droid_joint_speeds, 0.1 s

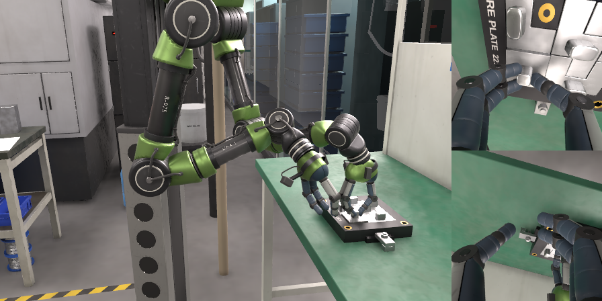R joints -16 -24 137 -44 -79 -107, 407 -220 131, 38 0 -93, -53 82 -21, 27, tips 0 -23 146, 12 22 147, -12 22 147. L joints -37 14 93 -23 -82 -124, 503 -78 61, -7 -17 -98, 95 29 -12, 8, tips 0 12 144, 12 -14 145, -12 -13 146. Torso joints 698. Base. Camera 310 -1100 549, -17 94 -29, 99 17 -2

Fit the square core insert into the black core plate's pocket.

[0.00, 0.00, 0.00, 0.00, 0.00, 0.00, 0.78, 0.000, 0.000, 0.000, 0.000, 0.000, 0.000, 0.000, 0.000, 0.000, 0.00, 0.00, -0.03, 0.00, 0.03, 0.01, 1.00, 0.000, 0.000, 0.000, 0.000, 0.000, 0.000, 0.000, 0.000, 0.000, 0.000, 0.000, 0.000, 0.00]
